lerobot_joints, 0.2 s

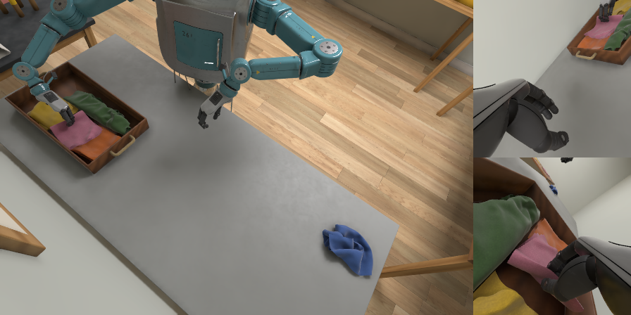R joints 57 59 -72 47 143 -62 -111, 509 -449 838, 23 13 -97, 36 91 21, 1, tips 16 41 122, 21 56 125, 4 57 124. L joints 103 54 -103 128 61 -54 49, 443 140 1011, 0 0 -100, -82 58 0, 34, tips 15 -23 124, 21 -71 125, 4 -71 125. Torso joints 330. Base. Camera 1004 275 1792, -49 0 -87, -22 97 12
{"right_j1.pos": 57.4, "right_j2.pos": 59.1, "right_j3.pos": -71.8, "right_j4.pos": 47.2, "right_j5.pos": 142.6, "right_j6.pos": -61.7, "right_j7.pos": -111.3, "right_grip.pos": 1, "right_thumb_x.pos": 16.1, "right_thumb_y.pos": 40.7, "right_thumb_z.pos": 122.3, "right_index_x.pos": 21.1, "right_index_y.pos": 56.3, "right_index_z.pos": 124.5, "right_middle_x.pos": 3.9, "right_middle_y.pos": 57.0, "right_middle_z.pos": 123.6, "left_j1.pos": 103.0, "left_j2.pos": 53.9, "left_j3.pos": -102.9, "left_j4.pos": 127.5, "left_j5.pos": 61.1, "left_j6.pos": -54.2, "left_j7.pos": 48.9, "left_grip.pos": 35, "left_thumb_x.pos": 15.1, "left_thumb_y.pos": -22.8, "left_thumb_z.pos": 124.1, "left_index_x.pos": 21.1, "left_index_y.pos": -71.2, "left_index_z.pos": 125.1, "left_middle_x.pos": 4.5, "left_middle_y.pos": -71.4, "left_middle_z.pos": 125.3, "t1.pos": 329.8, "forward.pos": 0.0, "left.pos": 0.0, "turn_left.pos": 0.0}

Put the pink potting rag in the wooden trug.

{"right_j1.pos": 57.4, "right_j2.pos": 59.1, "right_j3.pos": -71.8, "right_j4.pos": 47.2, "right_j5.pos": 142.6, "right_j6.pos": -61.8, "right_j7.pos": -111.4, "right_grip.pos": 0, "right_thumb_x.pos": 16.1, "right_thumb_y.pos": 49.6, "right_thumb_z.pos": 119.0, "right_index_x.pos": 20.6, "right_index_y.pos": 48.6, "right_index_z.pos": 121.6, "right_middle_x.pos": 4.1, "right_middle_y.pos": 54.6, "right_middle_z.pos": 122.7, "left_j1.pos": 103.0, "left_j2.pos": 53.9, "left_j3.pos": -102.9, "left_j4.pos": 127.5, "left_j5.pos": 61.1, "left_j6.pos": -54.2, "left_j7.pos": 48.9, "left_grip.pos": 35, "left_thumb_x.pos": 15.2, "left_thumb_y.pos": -22.5, "left_thumb_z.pos": 124.2, "left_index_x.pos": 21.1, "left_index_y.pos": -71.3, "left_index_z.pos": 125.1, "left_middle_x.pos": 4.5, "left_middle_y.pos": -71.4, "left_middle_z.pos": 125.3, "t1.pos": 329.8, "forward.pos": 0.0, "left.pos": 0.1, "turn_left.pos": 0.0}
